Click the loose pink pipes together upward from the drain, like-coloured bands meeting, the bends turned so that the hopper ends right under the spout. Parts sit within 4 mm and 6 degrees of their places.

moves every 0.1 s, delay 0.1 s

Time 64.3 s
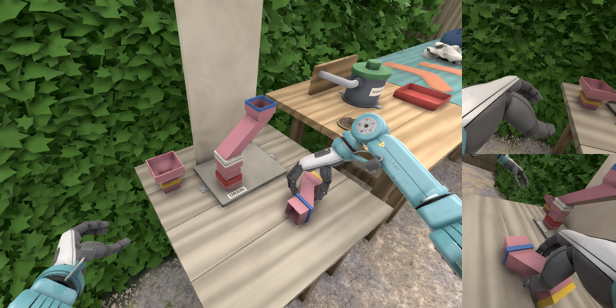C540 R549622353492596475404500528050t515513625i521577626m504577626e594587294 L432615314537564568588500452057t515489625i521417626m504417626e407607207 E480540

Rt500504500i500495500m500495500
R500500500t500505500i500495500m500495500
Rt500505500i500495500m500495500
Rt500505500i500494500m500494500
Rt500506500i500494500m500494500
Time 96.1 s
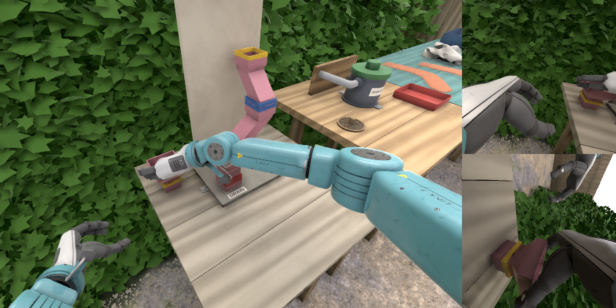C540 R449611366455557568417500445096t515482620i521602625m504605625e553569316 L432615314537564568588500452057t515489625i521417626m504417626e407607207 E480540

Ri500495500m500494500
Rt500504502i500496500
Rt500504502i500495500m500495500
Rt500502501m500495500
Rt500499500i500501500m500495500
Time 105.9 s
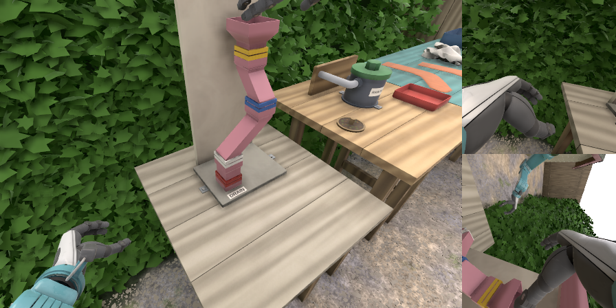C540 R515514359454560566418500443096t515482620i521612621m504613622e596530309 L432616314537564568588500452057t515489625i521417626m504417626e407607207 E480540

hold
hold
hold
hold
hold
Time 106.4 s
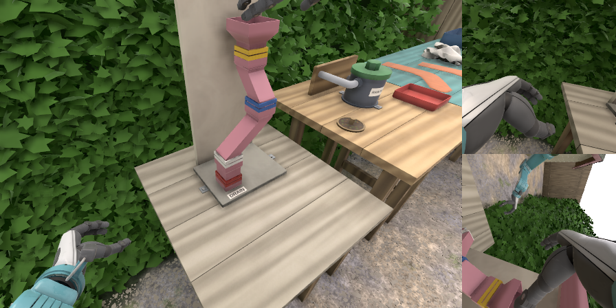C540 R515514359454560566418500443096t515482620i521612621m504613622e596530309 L432616314537564568588500452057t515489625i521417626m504417626e407607207 E480540

done
